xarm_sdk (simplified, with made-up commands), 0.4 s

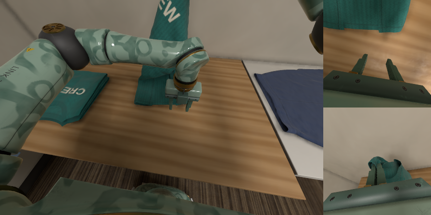R 760 33 475, 87 38 -31, 25 -89 -38, 3. L 457 -20 86, 0 0 -100, 0 -100 0, 54. Base. Head 9 54. Camera 190 11 446, 58 9 -81, 15 -99 0
right.set_servo_cartesian([759.6, 33.0, 475.2, -129.5, -60.8, -30.7])
right.set_gripper_position(24)
left.set_servo_cartesian([457.2, -19.7, 86.1, 179.8, 0.1, -0.2])
left.set_gripper_position(420)
base.move(0.0, 0.0, 0.0)
head.move(8.6, 54.3)

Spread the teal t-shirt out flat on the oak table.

right.set_servo_cartesian([756.5, 29.0, 475.0, -129.6, -60.7, -31.2])
right.set_gripper_position(21)
left.set_servo_cartesian([457.1, -14.8, 88.0, 179.8, 0.1, 0.1])
base.move(0.0, -0.1, 0.0)
